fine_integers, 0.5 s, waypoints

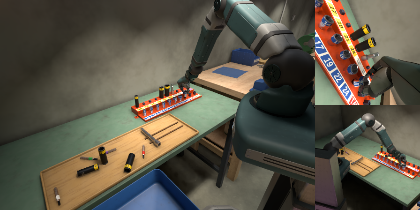R 504 -438 69, -11 -36 -92, 96 -30 0, 15, tips 15 26 125, 15 68 126, 7 45 63. Base. Camera 147 557 554, 44 -75 -49, -87 -49 -3
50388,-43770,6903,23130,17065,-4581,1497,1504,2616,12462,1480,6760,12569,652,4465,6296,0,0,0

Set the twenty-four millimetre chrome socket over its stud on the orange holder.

50403,-43783,6180,23210,17027,-4535,43,1590,3651,12248,1619,5766,12345,648,4468,6287,10,0,6
